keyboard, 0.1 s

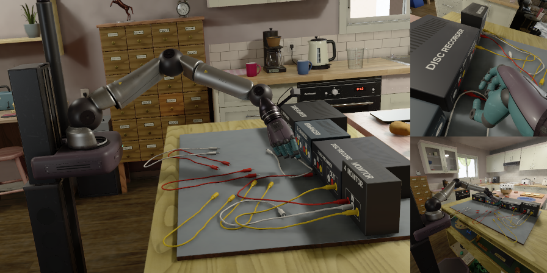R 255 478 1333, 42 91 -2, -4 0 -100, 11, tips 17 29 106, 17 65 107, 6 43 74, -10 40 66, -21 39 59. Base. Camera 547, -2 28 96, 100 8 0

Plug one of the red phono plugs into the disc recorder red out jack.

> s1 B 0 -1 0.0
